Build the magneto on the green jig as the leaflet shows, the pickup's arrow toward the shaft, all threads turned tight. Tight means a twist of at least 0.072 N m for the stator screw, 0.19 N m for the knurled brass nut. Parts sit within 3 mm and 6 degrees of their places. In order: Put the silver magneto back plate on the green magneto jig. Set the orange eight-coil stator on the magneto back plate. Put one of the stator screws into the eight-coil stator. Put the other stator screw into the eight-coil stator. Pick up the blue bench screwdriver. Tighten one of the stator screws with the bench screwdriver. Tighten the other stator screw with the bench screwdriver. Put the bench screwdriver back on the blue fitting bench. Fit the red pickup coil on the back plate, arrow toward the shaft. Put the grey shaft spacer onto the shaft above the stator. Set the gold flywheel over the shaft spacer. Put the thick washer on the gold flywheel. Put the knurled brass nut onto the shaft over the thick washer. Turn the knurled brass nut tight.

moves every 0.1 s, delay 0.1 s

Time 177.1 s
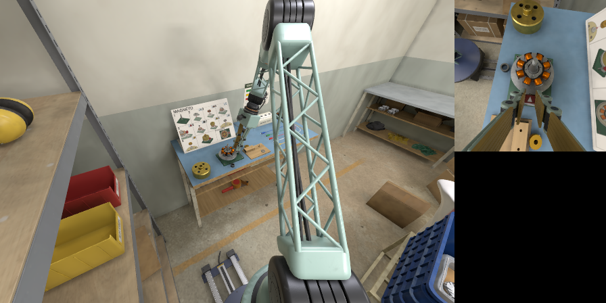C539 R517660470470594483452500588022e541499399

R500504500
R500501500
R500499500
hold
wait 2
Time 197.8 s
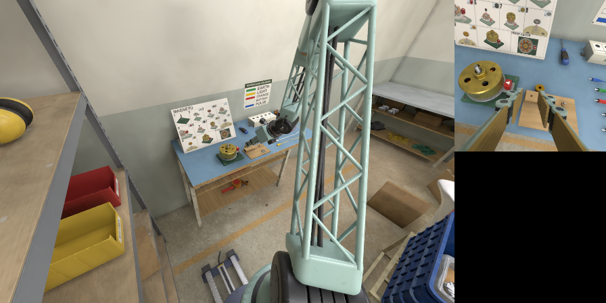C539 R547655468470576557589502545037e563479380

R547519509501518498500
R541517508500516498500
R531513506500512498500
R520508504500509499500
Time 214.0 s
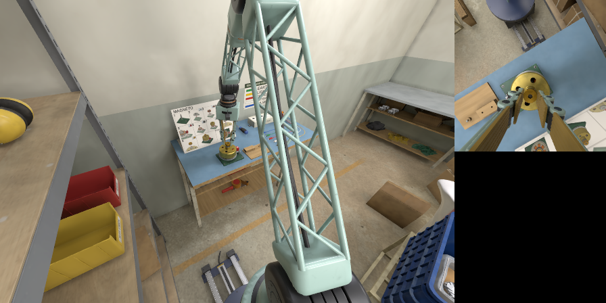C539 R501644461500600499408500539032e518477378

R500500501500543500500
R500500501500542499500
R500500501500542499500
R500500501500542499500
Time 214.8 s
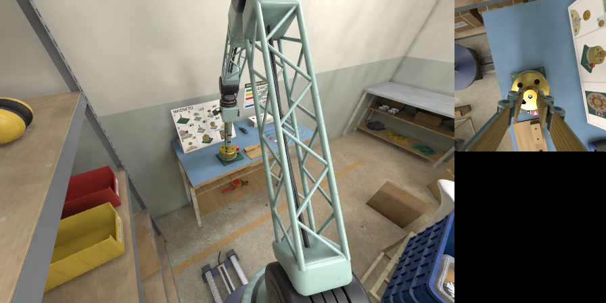C539 R501644460499600499506501600032e518477378

R500500500500542499500
R500500500500542499500
R500500500500542500500
R500500500500542500500
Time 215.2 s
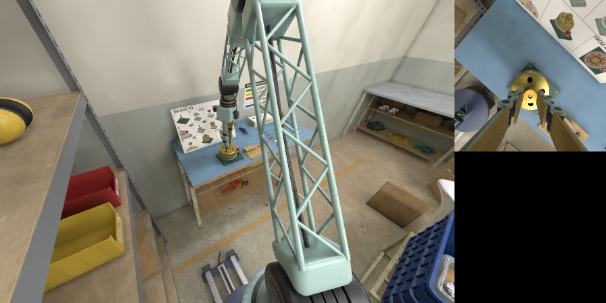C539 R501644460500600499556501583032e518477378

R500500500500542500500
R500500500500533500500
R500500500500517500500
hold
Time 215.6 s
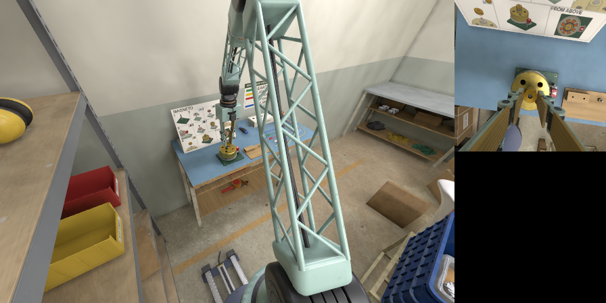C539 R501644460499600500590501543032e518477378

hold
R500500500500500500510
R500500500499500500509
hold
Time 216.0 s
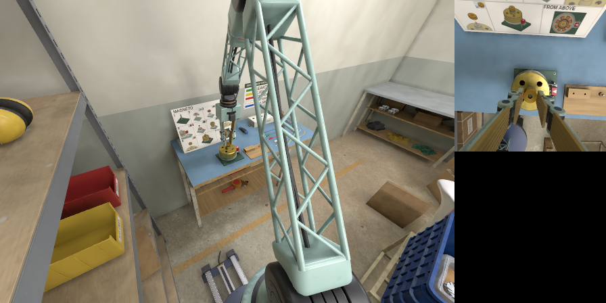C539 R501644460499600499591501542038e518477378

hold
R500500500500497500500
R500500500501483500500
R500500500501468500500
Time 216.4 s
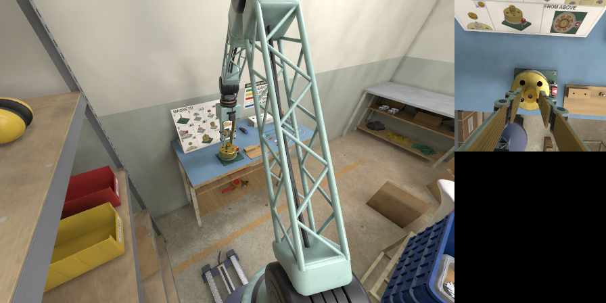C539 R501644460499600499589501546041e518477378

R499500500500460500500
R500500501500459500500
R500500501500459500500
R500499500500459501500
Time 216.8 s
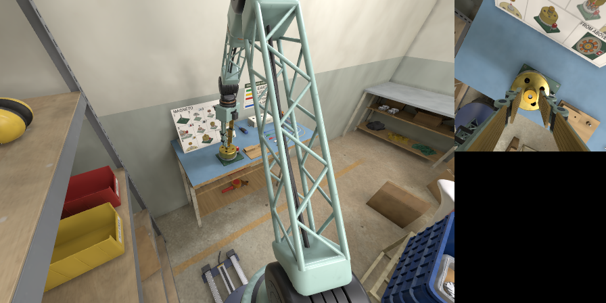C539 R501644461500600499550501587041e518477378

R500500500500459501500
R500500500500459501500
R500500499500459500500
R500500500500459500500
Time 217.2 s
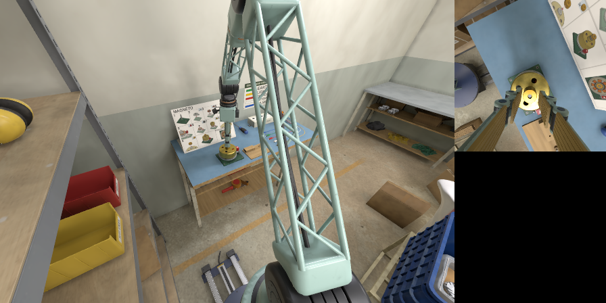C539 R501644461499600499492501600041e518477378

R500500500500459500500
R500500500500459501500
R500500500500459501500
R500500500500459500500
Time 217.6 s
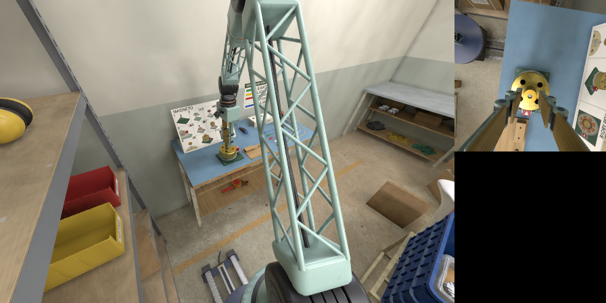C539 R501644460499600499437501577041e518477378

R500500500500459500500
R500500500500459501500
R501500500500459501500
R500500500500459501500
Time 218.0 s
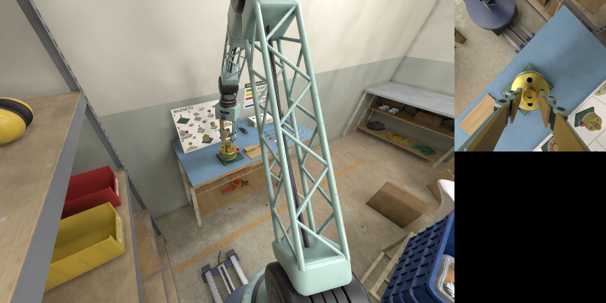C539 R501644461499600499402500521041e518477378

R499500500501459500500
R500500500501459500500
R500500500500459500500
R500500500500459500500
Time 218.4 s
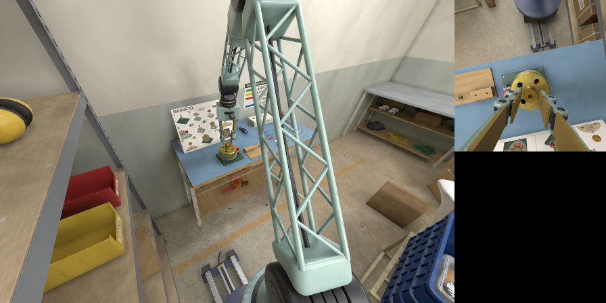C539 R501644461500600499408499461041e518477378

R500501500500459501500
R500500500500459501500
R501500500500459500500
R500500500500459500500
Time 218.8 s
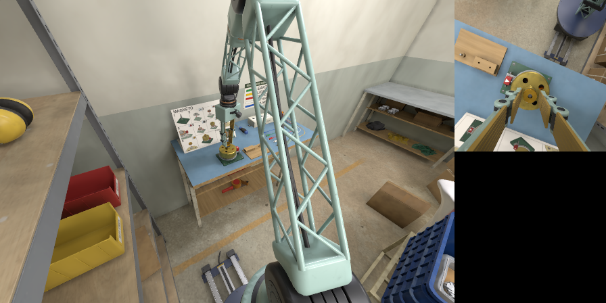C539 R501644461499600499440499420041e518477378

R500500500500459501500
R500500500500459501500
R500500500500459500500
R500500500501459500500
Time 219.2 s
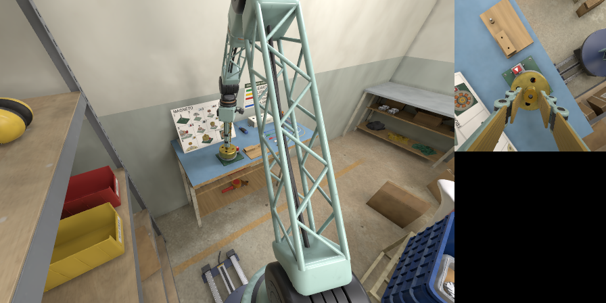C539 R501644461500600499504499400041e518477378

R500500500500459501500
R500500500500459501500
R500500500500459500500
R500500500500459500500
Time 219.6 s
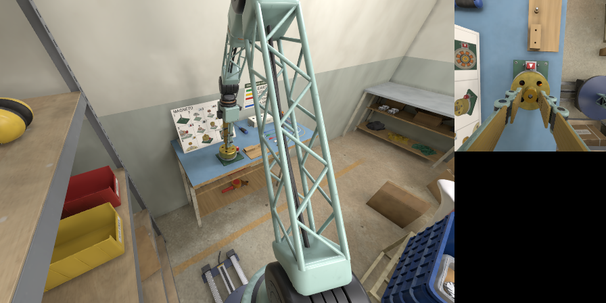C539 R501644461500600499560499420041e518478378

R500500500500459501500
R500500500500459501500
R500500500501459501500
R500500500501459500460
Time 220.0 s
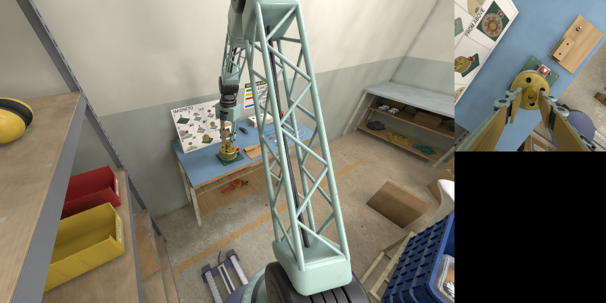C539 R501644460500600499592500461041e518477378

R500500500500470500500
R500500500500486500500
hold
hold
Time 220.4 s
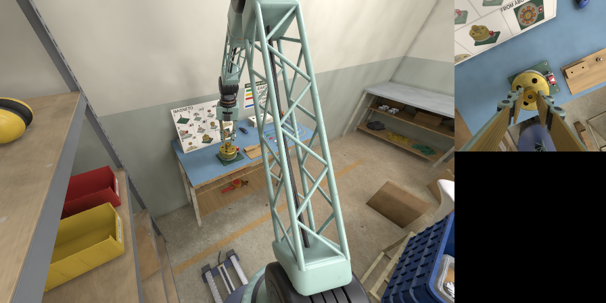C539 R501644460500600499600500495032e518477378

hold
R500500500500517500500
R500500500500534500500
R500500500500541500500
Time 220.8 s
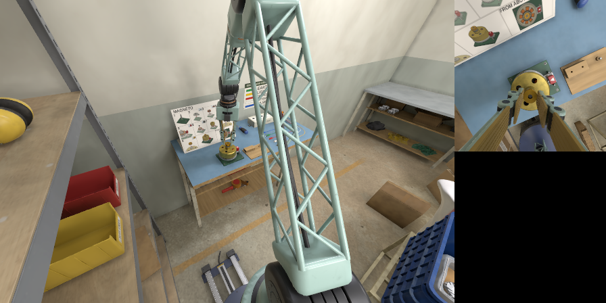C539 R501644460500600499596500472032e518477378

R500500500499541499500
R499500500499541499500
R499500500500541499500
R500500500500541499500
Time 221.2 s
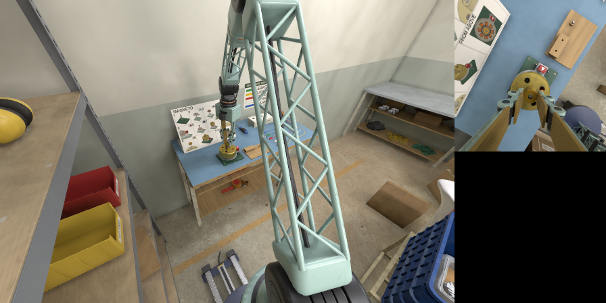C539 R501644460500600499569499427032e518477378

R500500500500541500500
R500500500499541500500
R499500500499541500500
R499500500500541499500
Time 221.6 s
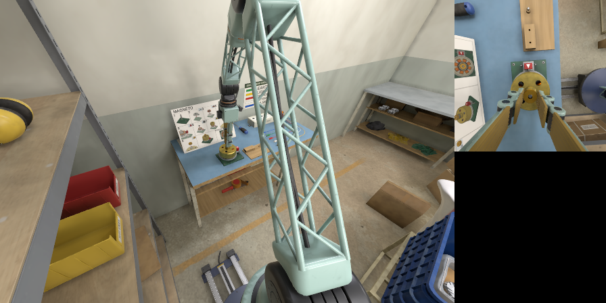C539 R501644460500600499515499401032e518477378

R499500500500541500500
R499500501500541500500
R500500501500541500500
R499500501500541500500
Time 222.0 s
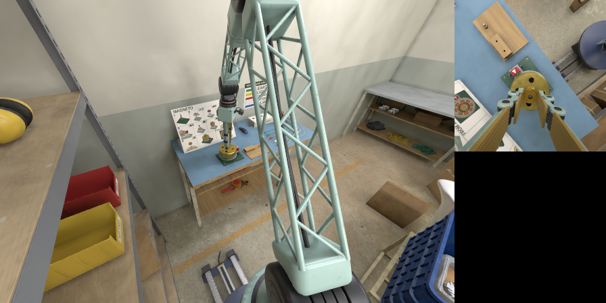C539 R501644460500600499450499413032e518477378

R499500501500541500500
R499500501500541500500
R500500501500541500500
R500500501500541500500
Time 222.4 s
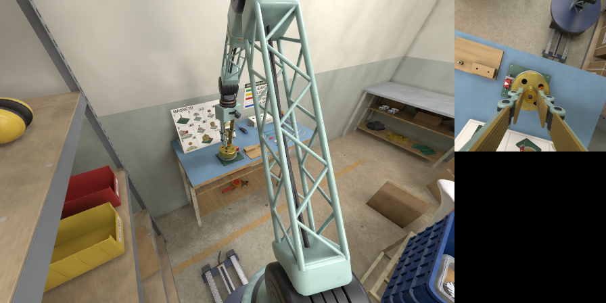C539 R501644460500600499413499450032e518477378

R499500501500541500500
R499500501500542499500
R500500501500541499500
R500500501500541500500
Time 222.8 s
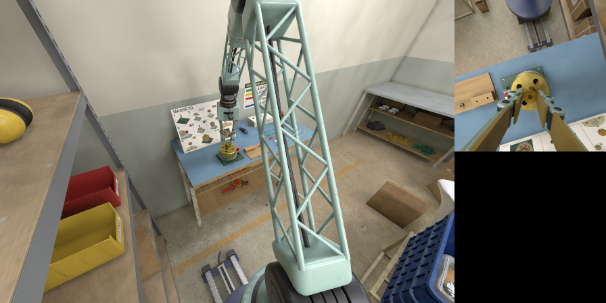C539 R501644460500600499400500509032e518478378

R500500501500541500500
R500500501500541499500
R500500501500541499500
R500500501500541499500
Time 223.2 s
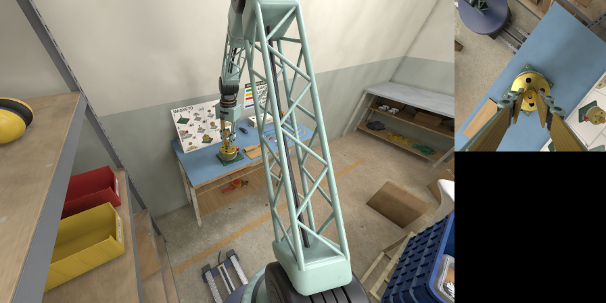C539 R501644460499600499428500569032e518478378

R500500501500541499500
R500500501500541499500
R500500501500541499500
R500500501500541500500
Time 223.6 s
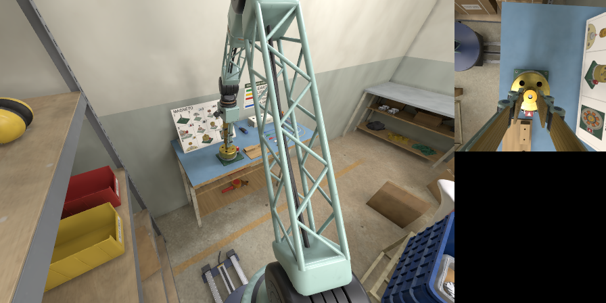C539 R501644460500600499473501596032e518477378

R500500501500541500500
R500500501499541500500
R500500500499541499500
R500500500500541499500
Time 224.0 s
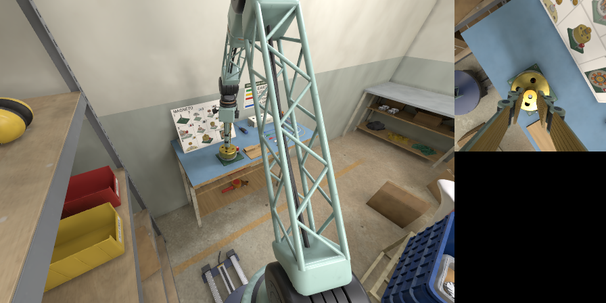C539 R501644460500600499539501592032e518478378

R500500500500541500500
R500500500500542500500
R500500500500541500500
R500500500500530500500
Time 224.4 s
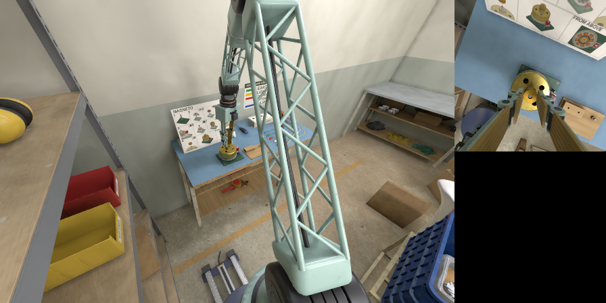C539 R501644460500600499584501554032e518478378

R500499500500515500500
hold
hold
hold
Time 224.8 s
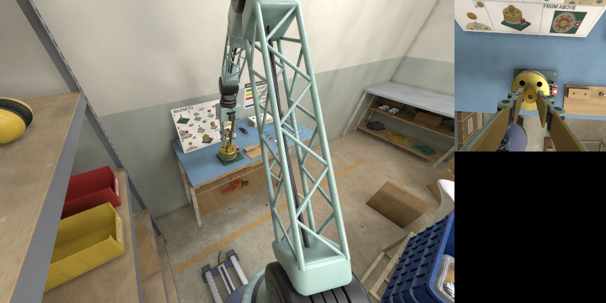C539 R501644460499600499591501542032e518478378

hold
hold
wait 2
R500498500500500500510
R500498500500500500509
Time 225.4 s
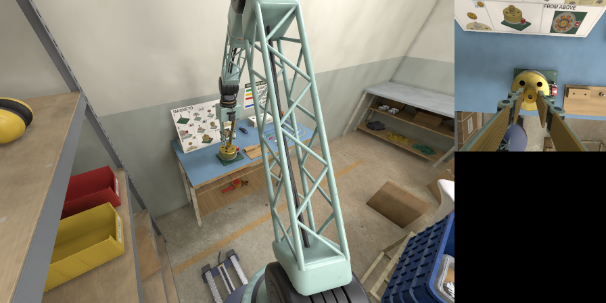C539 R501644460500600499591501542036e518478378

hold
hold
R500501500500496500500
R500501500500481500500
